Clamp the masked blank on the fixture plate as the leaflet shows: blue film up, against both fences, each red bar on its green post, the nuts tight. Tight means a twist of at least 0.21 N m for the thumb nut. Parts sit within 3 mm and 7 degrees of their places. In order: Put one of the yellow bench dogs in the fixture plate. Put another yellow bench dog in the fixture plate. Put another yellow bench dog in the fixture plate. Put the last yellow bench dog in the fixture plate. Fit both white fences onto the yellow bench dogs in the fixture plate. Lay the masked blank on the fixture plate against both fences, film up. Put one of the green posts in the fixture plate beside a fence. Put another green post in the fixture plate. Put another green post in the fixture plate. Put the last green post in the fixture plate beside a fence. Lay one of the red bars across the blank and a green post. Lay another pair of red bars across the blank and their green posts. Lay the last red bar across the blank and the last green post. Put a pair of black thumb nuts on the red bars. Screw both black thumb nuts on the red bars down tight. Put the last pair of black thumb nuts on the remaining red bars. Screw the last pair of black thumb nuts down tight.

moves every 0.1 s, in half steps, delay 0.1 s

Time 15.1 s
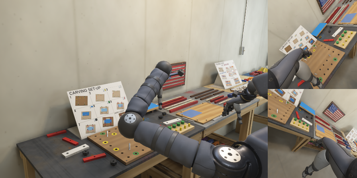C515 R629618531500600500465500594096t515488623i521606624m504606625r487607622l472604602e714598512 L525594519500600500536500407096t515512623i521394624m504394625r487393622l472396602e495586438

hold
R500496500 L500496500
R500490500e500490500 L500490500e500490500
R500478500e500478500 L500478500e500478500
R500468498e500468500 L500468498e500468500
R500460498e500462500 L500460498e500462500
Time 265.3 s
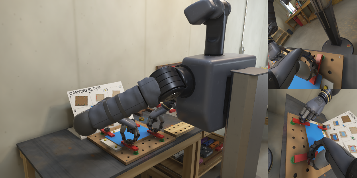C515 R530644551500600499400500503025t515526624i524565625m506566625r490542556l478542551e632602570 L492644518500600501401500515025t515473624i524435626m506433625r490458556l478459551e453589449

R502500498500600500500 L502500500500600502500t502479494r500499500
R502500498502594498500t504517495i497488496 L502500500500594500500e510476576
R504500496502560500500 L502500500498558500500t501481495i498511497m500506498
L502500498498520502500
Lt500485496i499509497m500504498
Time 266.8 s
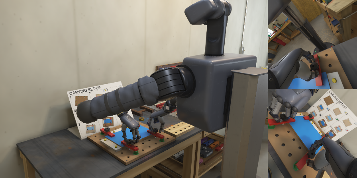C515 R531645550501600500407500536035t517522624i524572626m506571625r489543556l478542551e630609565 L493645518499600500412500548036t516480625i524429626m506428625r490457557l478459552e452583460

R500498502498398502500 L498498500502394500500r500500504l500501503
R500498502498404502500e478432549 L498500498502400500500r500500504l500500503
R500498502498408502500r500499501l500499501 L498500498502406500500r500500502l500500502
R500498502500412500500t499500500r501497503l500500503 L500498500502410500500r500500502
R498498500500414500500r500498506l500499504 L500500500502412500500r500500502e509496437
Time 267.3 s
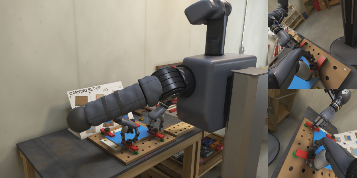C515 R531645551500600500416500446036t517521624i523572626m506572625r490542556l478542551e628591579 L493645517499600499411499455036t515479625i524427626m506428625r490459564l478460558e450580436

R498500500498414500500t498500500m501501500l501498506 L500500500502412500500r500501501l501500501e519518441
R500500500500412500500r500500503 L502500500502412500500r500501501e531544446
R500500500500410500500r500500502l501500502 L502500500502410502500r500501501e548570453
R500500500500406500500r500500502l500500502 L500500500500404502500
R500500500502400500500t500504500i500494500m500495500r500500503l501499502 L498498500500398502500t500494500i500506500m500505500e560586491
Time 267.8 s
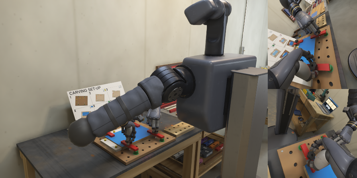C515 R531645551499600500483500402036t515521624i523572626m507572625r490540563l478540558e609588580 L493645517500600499473499404036t515479625i524427626m506428625r490460566l479461559e456588421

R500500502502396500500r500500503 L496498502502392504500
R500500502502404498500t500499500i500494500m500495500 L496498502502400504500t500494500i500506500m500499500
R500500498502422498500i500496500m500495500 L498498500500418502500t500499500i500502500m500501500
Rt499506499i500498499m500498499l500500499 L500500498498460502500t501492498i499504499m500504499r500500499
R500500500502516500500t500515497i500495498m499496498r500500497l500500498 L500500498498514502500t502484495i498508497m500509497r500500497l500500497
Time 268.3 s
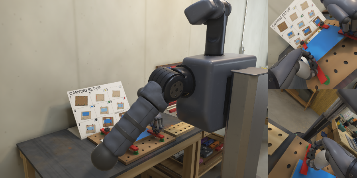C515 R531644551499600499564500423030t516521624i523565626m507566625r490540566l479539560e588584576 L493644518501600501558500419029t515475625i524433626m506429625r490460566l479461559e474611424

R500500502500558500500t501522495i499492497m499493497l501500497 L498500500498558502500t502486496m500507497e447440473
R500500500500584500500i499491497r500500497 L500500500500586502500t501486496i499509498m500507498r500500497
R502500498500594500500t504519495i498490497m500491497r500500497l501500497e579514520 L500500498500596500500t500483495i499509498m500507498r500500497l501499498
R502500498500594500500r500500497 L500498498500596500500t500481494i499510497m500508497l501499498
R502500500498590500500t504519495r500500497l500500498 L500498500500592498500m500509497r500500497l501499498
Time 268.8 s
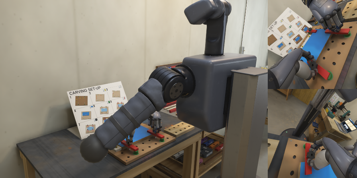C515 R530645551500600500518500402025t514525624i524564625m506565625r490540562l479539556e599587578 L493645518499600499510499401025t516472624i524433625m506432625r490460562l479460556e463597420

R502500500498586500500r500500497l500500498 L500498500502588498500l500500498e457434524
R502500500500582500500 L500498500502584498500r500499497l500500498e462444536
R502500500500582500500t505519495r500501498l500501498 L500498500500584498500
R504500500500584502500 L500498500500586500500r500499498l500499498
R504500500500588502500 L502500500500590500500
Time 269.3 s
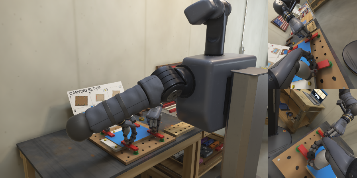C515 R530645551500600500442500419025t514525624i523564625m506565625r490540559l479539553e619590580 L493645517499600499434499425025t515472624i524433625m506432625r490459558l479459553e452583427

R504500498500592500500r500501499l500501499e558548465 L502498500500594498500
R504500498500596500500e545572446 L502498500500598498500t502484495i498508498m500507498r500499499
R504500498500598500500 L504498500500600500500t502482495i498509498m500508498
R504500498500600500500i499489497m500490496r499501499l500501499 L504498500500602500500r499499499
R504500498500600500500 L504500500500602500500m500508497r499499499e511502594
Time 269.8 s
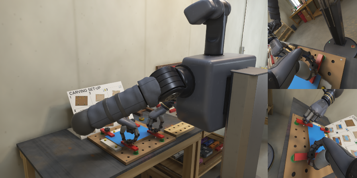C515 R530645551500600500402500482025t514526624i523565625m506566625r490541557l478541552e632601571 L492645518500600500400500494025t515473624i524434625m506432625r490459557l478459551e452587446

R504500498502600500500 L504500500498602502500t501481494
R504500498502600500500r500502499 L504498498498602502500e514490583
R504498496502582500500 L504498498500582502500e507476566
R504498496502542500500 L504498498500542502500
hold
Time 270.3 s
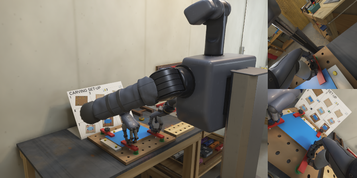C515 R530645551499600499430500571025t516526624i524566625m506566625r490543556l478542551e624618555 L492645518500600500441500581025t516473624i524434625m506433625r490458556l478458551e455585468

R504498496500502498500
Lt499480494m500506498r500499500
Ri497487496
R502498496502502500500t501510498i498493498m500495498 L504498498500502500500t499489497i499505499m500504499
R502498496500508500500t500501500i500499500m500499500 L504498498500508500500t500499500i500501500m500501500r500501500e498490508
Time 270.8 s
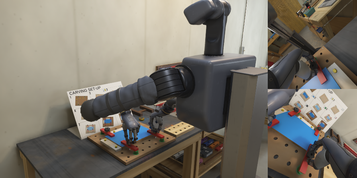C515 R530645551500600499434500575025t516526624i524566625m506566625r490543556l478542551e622619554 L492645518500600500445500584025t516473624i524434625m506433625r490457556l478458551e455584469

R504498496500500500500t500499500i501501500m500501500 L504498498500500500500t501501500i500499500m500499500e494482506
R504500498500474500500t501498500i501502500m500502500 L504500498500474502500t500502500i500497500m500497500e489486489
R502500498500442500500t501496500i500503500m500503500 L502500498500442502500t500503500i500496500m500496500
R500500496500414500500t500496500i500503500m500503500 L502500498500414500500m500498500
R500500496500398500500t500498500 L500500498502396500500
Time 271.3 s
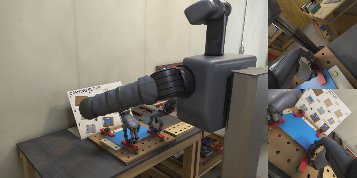C515 R531645551500600500421500562031t516524624i525570626m506570625r490543556l478542551e626616557 L493644518500600500431500572032t516478625i524431625m506430625r490458556l478458551e453581467

R500498500500394500500 L496500498502390500500
R500498502500396502500 L498500498500392500500
R500498502498400502500e491430557 L500500500500398500500i500499500r500500501l500500501
R500498502498404502500i499501500r500498502l500499502 L500500500502402500500t499500500m500499500r500500503l500500503
R500498502500410502500t499500500r500499504l500499503 L498500500502406500500i500499500r500501503l500501503
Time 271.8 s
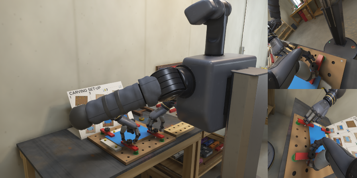C515 R531645550501600500404501471035t516521624i525571626m506572625r490543556l478542551e631598574 L493645518499600499401499483034t516479625i524429626m506429625r490458556l478459551e450581443

R500498500500412502500m500501500r500498507l501498506 L498500498502410500500r500501507l501502505
R498498500498414500500l501499504 L500500498502412500500r500501505l500501503e511502437
R498500500498414498500r500500504l500500503 L502500500502414500500m501499500r500501504l500500503e523528443
R500500500500412500500r500500502l500500502 L502500502502412502500r500500502l500500502e537554448
R500500500502408500500r500500502 L500498502502408502500r500500502e556580455
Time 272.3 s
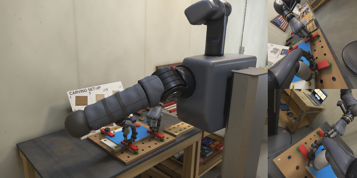C515 R531645551500600500457500410036t516521624i524572626m506572625r490541563l478540557e616592579 L493645517500600499447499415036t516479625i524428626m506428625r490460564l478460557e452581425

R500500500502404500500t499503500i500495500m500496500r500499502l501499502 L500498500502402502500t499496500i500504500m500503500l501501502e566596469
R500500500500398500500t499505500i500493500m500495500r500499502 L498500500502394502500t499494500i500506500m500505500r500500501
R500500500500396498500i500493499m500495500 L496498500500392502500i500506500
R500500500502412498500t500499500m500495500e425474484 L496498500500408502500t500495500i500505500m500499500
R498500498502436500500t499504499i500497499m500499499e446464495 L498498498500432504500t501496499i499503499m499502499
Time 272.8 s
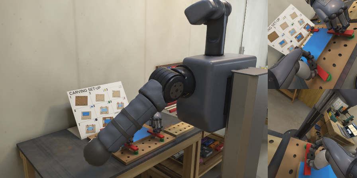C515 R531645551499600499545499411029t516523625i524566626m506568625r490540566l479539559e593587576 L493645518501600500536499407028t515475625i524432626m507430626r490460566l479461559e469605421

R498500498502484500500t499512497i499495499m500496498r500500498l500501498 L498498498500482504500t502488497i498506498m499506498r500500498l500500498
R500500500502532500500t500519495i499492498m500495497r500500497l501500497 L498500498498532502500t502485496i498508498m500508498r500500497
R500500498500568500500t501516496i499493498r500500497l501500497e551512515 L498500498498570502500t501485496i498510498m500508498l501500497
R500500498500590500500t502514497r500500497l501500498 L498500500500592500500t499483495i498511497r500500497
R500500498500596500500t502513497r500500497l500500498 L500500498500600500500t499481494i498511496m500508497r500500497l501499497
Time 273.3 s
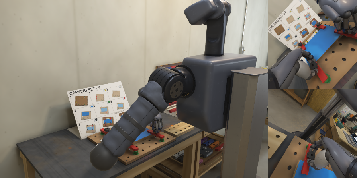C515 R530645551499600500553500415026t515524624i524564625m506566624r490540564l479539557e592584578 L493645518500600499545500411026t517473624i524433626m506432625r490460564l479461558e470606421

R502498500500596500500t502515497r500500497l500500498 L500500498500598498500r500500497
R502500500498594500500t503518496i498492498m499494498r500500497l500500498 L500498500502596498500r500500497l500500498e449426519
R502500500498592502500t504519495m499493498r500501497l500501498 L498498500502594498500i499510497r500500497l500500498e450428537
R502500500500588502500i498491497l500501498 L498498500502592498500e462450548
R502500500500586500500r500501498l500501498 L498498500500590498500
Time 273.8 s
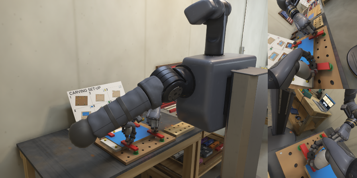C515 R530645551500600500459500409026t515525624i524565625m506566624r490540559l479540553e615588580 L493645517499600499450499413025t515473624i524434625m506432625r490460559l479460554e454585424

R502500500500588500500i499490497m500492497r500501498e564514489 L500498502500590498500r500499498l500499499
R502500498500590500500e558548465 L500498502502594498500
R502500498500592500500e549580441 L502498502502596498500
R502500500502596500500i498490497r499501499l500501499 L502498502500600500500t500481494r499499499l500499499
R502500500502600500500 L504498502500602500500
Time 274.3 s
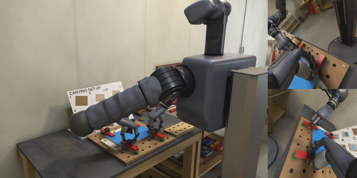C515 R530645551500600499405500470025t515526624i524565625m506566625r490541557l478541551e631598573 L492645517500600500402500481025t515473624i524434625m506432625r490459557l478459552e452586441

R502500500502600500500 L504498502500602498500e509498596
R504500500502600500500 L504498500498602498500m500507498r500498499
R504500500502600500500 L504498500498602500500
R504498498502588498500 L506498500500590500500e512484571
R504498498502552498500 L506498500500552500500
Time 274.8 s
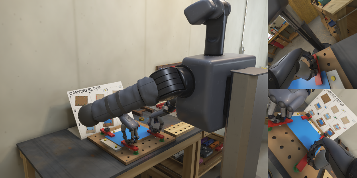C515 R530645551499600499419500558025t516526624i524566625m506566625r490542556l478542551e627616557 L492645518500600500427500569025t515473624i524434625m506432625r490457556l478458551e455586464

hold
hold
R504498498502506498500t501515496m500492497r500501500 L506498498500508500500t499482495i499508498m500506498
Rt501507499i499495499m500497499 Lt499492498i499504499m500503499e499486510
R504498498502486498500t500499500i500501500m500501500r500499500 L506498498500488498500t500501500i500499500m500499500e490478499
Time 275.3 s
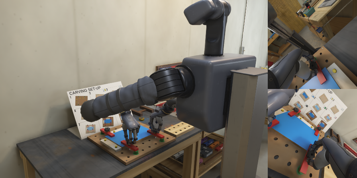C515 R530645551499600499435500576025t517526624i524566625m506566625r490542556l478542551e622620552 L492645518499600500445500584025t515473624i524434625m506432625r490457556l478458551e455584470

R504500498502460500500t500498500i500502500m500502500r500499500 L504498498500460498500t500501500i500498500m500498500
R504500498500432500500t500497500i500503500m500503500 L504498500500432500500t500502500i500497500m500497500
R502500498500410498500t500497500i500502500m500503500 L502498500500412500500t500502500i500497500m500497500
R500500498500402500500t500498500 L500500498502402500500
R500498500500400500500 L498500498502400500500t501501500
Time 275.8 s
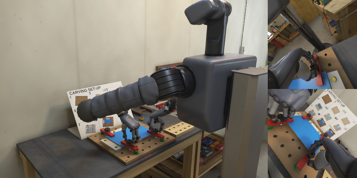C515 R531645551500600500408500540033t517523624i524571626m505571625r490542556l478542551e630612561 L493645518499600499415500552032t515478625i524431625m506429625r490457556l478458551e452582461

R500498500500400500500 L500500498502400498500
R500498502500400502500i500501500l500500501 L500500500502400498500i500499500r500502504l500501503
R500500504498402502500t499500500i500502500r500499504l500499503 L498500500502400500500i499498500
R500500504498402500500t499499500l501497504 L498498500502400500500r500502507l501502506
R500500502500404500500m501501500r500499507l500499504 L500498500502406500500
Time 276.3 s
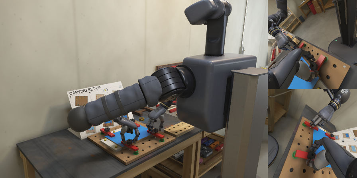C515 R531645550500600500413500451034t517522624i524571626m505571625r490541557l478541552e629596575 L493645518499600499407499462035t515478624i524429625m506429625r490459559l478459553e450581438

R498498500500410502500t499499500l501500502 L502498500502412500500t500498500i500501500m500501501r500501506l501501505e511500443
R500500500500414500500r500500504l501500502 L502498500502414500500t500494500i500504500m500504501e525530445
R500500500500414500500r500500502l500500502 L502498500502414500500e539560450
R500500500500410500500r500500502l500500502 L500500500502418502500t499495500i500504500m500506500e546570462
R500498500502406498500l500500502 L498500500502430502500t500501500i500504500m500501499
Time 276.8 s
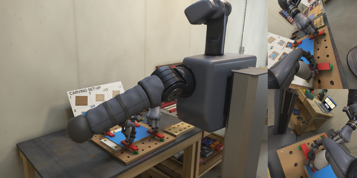C515 R531645551499600500479500402036t515521624i524572626m506572625r490540564l479540556e610592578 L493645518501600499467499406029t515475625i524431625m506431626r490460566l479461560e455585422

R500498500502404498500t500504500i500494499m500496500r500500501l501499503 L496500500500452502500i500504500
R498500500502402500500 L498500500500478502500t501492498i500502499m500506498r500500499l500500499
R498500500502410500500t500499500i500494500m500496500e425460492 Lt501484496i499505498m500509497r500500497l500500497
R498500498502426498500i500496500m500496500e438450497 Lt501484496i499505498m500509497
R500500498502462498500m500496500e464462500 L498500498500510500500r500500497l501500497
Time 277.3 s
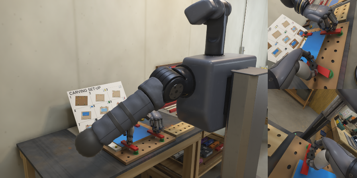C515 R531645551499600499562500422031t517522624i524567625m506568625r490540566l479539560e589585576 L493645518500600500503500400026t515474624i524434625m506432625r490460565l479461558e461594420

R500500500500514498500t499504500i499499500m500499500 L500500500500536500500t501485496i499507498m499509497r500500497l501499498
R500500502500554500500t500512498i499496499m500498499r500500498l500501498 L500500500500560500500t500483495i498508498m499511496r500500497l501499498
R502502502500574500500t500512498m500498499r500500497l501500497 L502500500500576500500t500482495i498509498r500500497l500500498e465450522
R502500500500582500500t502509498l501500497 L500500500500584500500t500481494m500511496r500500497l500500498e460444538
R502500500500586500500t503510498i499494498m500497499r500500497l501500497 L498500500500588498500l500500498
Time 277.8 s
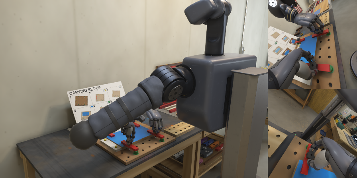C515 R530645551500600500548500413027t513524624i524565625m506565625r490540564l479539558e591583578 L493645518499600500464499407025t516473624i523434625m505432625r490460560l479460555e455586422

R502500500500586500500t504512497i499493498m500496498r500500497 L500500500500588498500r500499498l500499498e483488551
R502500500500590500500t504514497m499495498r500500497l500500498 L500500500500592500500
R502500500500598502500t505516497i498492498m499494498r500500497l500500498 L500500500500598500500
R504500500500600502500t505518495i498491497l500500498 L502500500500602498500t499481494r500499499l500499499
R504500500498600502500t504517496m500493498r500501497l500501498 L502500500498602498500
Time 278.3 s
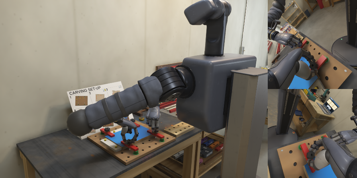C515 R530645551500600501467501406026t514525624i524565625m506565624r490540560l479539554e612587581 L492645518499600500406499466025t516472624i523433625m506432625r490459558l479459552e451583437

R504500498498600500500t504519495i499488496m500491497l500501498e575522484 L504500500498602500500
R504500496500600500500e568562456 L504500500500604500500r499499499e511496596
R504500496500602502500e555592431 L504498500500604500500
R504500498500604502500t505518495i498488497r500501499l500501499e534588428 L504498500498604502500
R504500498500604500500 L504498500498580502500
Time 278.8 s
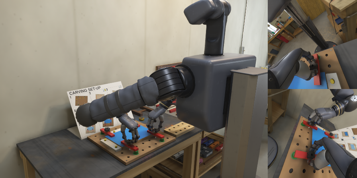C515 R530645551500600500407500462025t514526624i524565625m506566625r490541557l479540552e631599573 L492645518501600501413500550025t515473624i523434625m506433625r490458556l478458551e453585461

R504500498502604500500 L504498500498540500500
R504500496502604500500i497487496r499502499l500501500
R502500496500602500500
R504500496500580500500
R504498496502540498500
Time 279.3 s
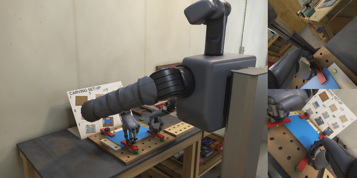C515 R530645551499600499422500562025t515526624i524566626m506565625r490543556l478542551e626618554 L492645518501600500445501584025t516473624i523434625m506433625r490458556l478458551e455584469

Lt498480494r500499499
hold
R504500496500500500500
hold
Rt501517496
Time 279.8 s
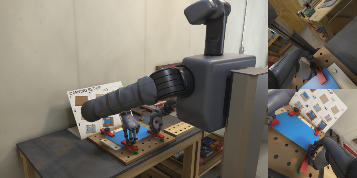C515 R530645551499600500434500575025t516526624i524566626m505565625r490543556l478542551e623621550 L492645518500600499445501584025t515473624i523434625m506433625r490457556l478458551e455584469

R504500496500502500500t501509498i499493498m500495498 L506498498502502500500t499490498i500504499m500505499e498494504
R504500496500508500500t501500500i500499500m500499500 L506498498502508500500t501500500i500501500m500501500e496488508
R504500496500498498500t500499500i500501500m500501500 L504498498500498500500t500501500i500498500m500498500e494484504
R502500496500474498500t500497500i500502500m500502500 L504500500500470500500t500502500i500497500m500497500e489486487
R502500498500446500500t500496500i499503500m500503500 L502500500500438502500t499502500i500496500m500496500
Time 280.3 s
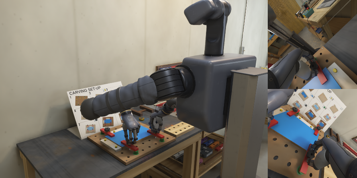C515 R530645551499600500435500576028t516525624i524568626m505567625r490543556l478542551e622621550 L492645518500600500446500584028t516476625i524434625m506432625r490457556l478458551e455582470

R502500498500420500500t500497500e549450562 L502500498500412500500i500497500
R500498498500406500500t500499500m500502500 L500500498500396500500t500501499e485512411
R500498498500402500500 L498500498500390500500t500500499
R500498498500402502500 L498500498502390500500
R500498500500402502500 L498500498502390500500
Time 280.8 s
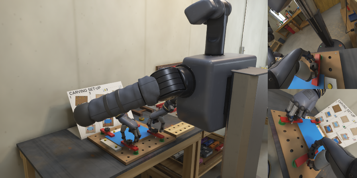C515 R531645551501600500403501523034t516522624i523571626m505571625r490543556l478542551e632608565 L493645518499600499404500529034t515478624i524430625m506428625r490457556l478458551e451583452

R500498504498406502500 L498498500502394500500i500499500r500501504l500501503e493476410
R500498504498414502500i500502500r500499501l500500501 L500498500502402500500r500501503
R500498502500418502500i501501499m501501500r500498504l501498503 L500500500502408500500r500502506l501502506
R500500500500422500500t499500500r500499503l501497504 L502500500502414500500t500500501m501499500r500501504e513506443
R498500500500424500500r500499506l500499504 L502500498502416500500l500500503e525534447
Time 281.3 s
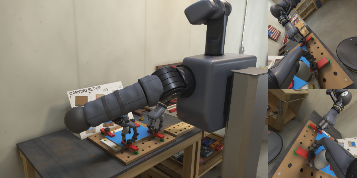C515 R531645551499600501424500435035t516522624i523572626m506571625r490542557l478541552e626595576 L493645518499600499428499431035t515478624i524429625m506428625r490459560l478460555e450578430

R498498500500422500500l500500503 L502500500502412500500i500499500r500500502l500500502e540560452
R500500500500416498500r500500504l500500503 L500500500502406502500r500500502l500500502e554582461
R500500500500410498500r500500502 L498498500500400502500t500494500i500504501m500505500r500500503
R500500500500406500500r500500502 L496498500500394502500
R500500500500404500500l501500501 L496498502502396504500t500494500i500505500m500501500
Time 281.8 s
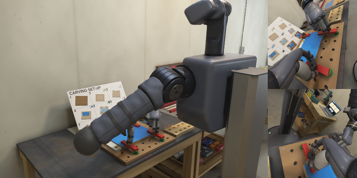C515 R531645551500600500491500400035t515522624i524572625m506572625r490541564l478540558e607592578 L493645517501600499505499400034t515477625i524428625m507428626r490459564l478461559e461594420

R500500500502402500500l501500501 L498500500500412504500t500498499m500502499
R500500500502408500500t500505500i500495500m500495500r500499501l501499502e421460492 L500498500500436502500t502486496i499507498m499507498r500500499l501500499
R498500500502424500500t500499500i500490500e436450497 L500500500500468502500t503477493i498512497m499512496r500500497l501500497
R498500500502446500500m500495500e456458498 Lt503476492i498512496m499512495
Ri500496500m500495500 Lt504476492i498512497m500512496r500500497
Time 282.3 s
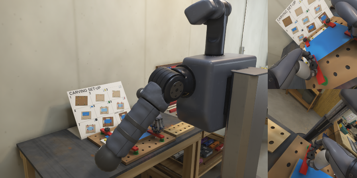C515 R530645551499600499569500428031t515522624i524567625m506568625r490540566l479539560e586583575 L493645518500600501566500425025t514472624i524433625m506432625r490459564l479460558e475613427

R502500500502500500500t500501500i499499500m500499500 Lt504474491i498513496m500512496r500500497l500500498
Rt501511498i499495498m500497498r500500498l500501498 Lt503474491i498514496l500500498
Rt501516497i499493498m500495497r500500497l501500497 Lt502475491r500500497l500499498
Rr500500497l501500497 Lt502476492i498513496l501499498
R500500500500506498500t501517497i499492498m500493498r500500497l501500497 L498498498500506500500t502477492i498512496m500511496r500499497l500499498
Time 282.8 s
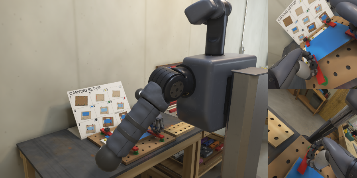C515 R531645551499600500575501434026t515523624i524564625m506565624r490540564l479539558e584581575 L493645518500600500566500425024t515472624i524433625m506432625r490460560l479460555e475613427

R500500500500518498500t502519495i498490497m499492497r500500497 L498498498500526500500t502478493i498512497m500510497l500499498
R500500500500538500500t502521495m499491497r500500497l500500498 L498500500500548500500t502479493i498511497r500499498l500499498
R500500500500566502500t503523494i498487496m499489496r500500497l500500498e549512518 L500500500500570500500t501479493
R500500498498586502500m500488496l500500498 L500500500500584500500m500509497r500499499
R500500500498594500500t503524493r500501497l500501498 L500500500500588500500t500480494
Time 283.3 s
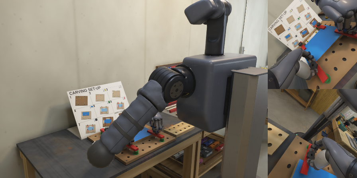C515 R530645551500600501552501415025t514524624i524563625m505564625r490540560l479539554e590583577 L493645518500600500538500408025t516472624i524433625m506432625r490459557l478458551e468604422

R500500500498594500500t504527491i497486495m500488495 L500500500500588498500r499499499
R502500500500594500500t505529490i497485495m500486494l500501499 L500500500500586498500i499510497r499499499
R502500502500592500500r500501499l500501499 L500498500502576498500
R502500502500592500500 L500498500502546498500
R504500502500594502500t505528491r500501499l500501499
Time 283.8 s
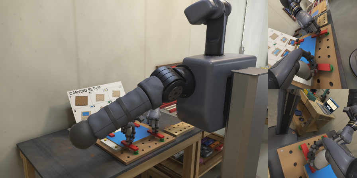C515 R530645550500600500476500403024t514525624i524563625m506564625r490541557l478540552e612588580 L493645518499600499467499405025t515472624i524433625m506432625r490457556l478458551e456587422

R504500500500594502500t505526492r499501499
R504500500500592500500t505524493i498486495m499487495e563530479
R504500500500590500500t506522494m499487495r500502499e550552463
R504500500500590500500t506521494i498487496m499488495
R504500500500574500500t507520494i497488496
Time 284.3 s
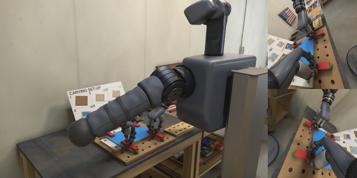C515 R530645551500600499407500464024t513525624i525563625m506565625r490542556l478542551e630595576 L492645518500600500455500410025t515472624i524433625m506432625r490457556l478458551e455586422

R504500500502554500500t507519495
R504500500502530500500t508519495
R504500500502512500500t509521494i497486496m499486495
Rt510522493i497486495m499486494
hold
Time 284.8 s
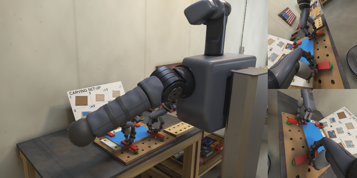C515 R530645551499600499400499506024t511526624i524563626m506566626r490543555l478542551e633602571 L492645518500600500455500410025t515472624i524433625m506432625r490457556l478458551e455586422

hold
Rt511522493
hold
Rt511523493i498485495m500485494 L504498500
hold
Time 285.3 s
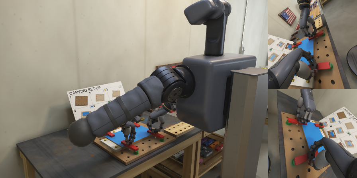C515 R530645551499600499400499506024t512526624i524564626m506566625r490543555l478542551e633602571 L492645518500600500455500410025t515472624i524433625m506432625r490457556l478458551e455586422

hold
hold
L504498500500506500500t501489497i499505499m500505498
L502498500500508500500t500499500i500501500m500501500
Rt511522493m499486494 L502498500500486500500t500501500i500499500m500499500
L504498500500460500500t500502500i500497500m500497500
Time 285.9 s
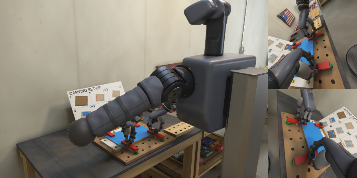C515 R530645551499600499400499506024t513526624i525563626m506566625r490543555l478542551e633602571 L493645518500600500453500412026t515473624i524433625m506432625r490457556l478458551e455586423

L504500498500432502500t500503500i500496500m500496500e533546478
L502500498500412502500t501503500i500496500m500496500
L500500498500402500500m500498500
L500498502500400502500t501495500i499504500m500504500r500503510l501503508
L500498502500414502500t500494500i499510500m500512500
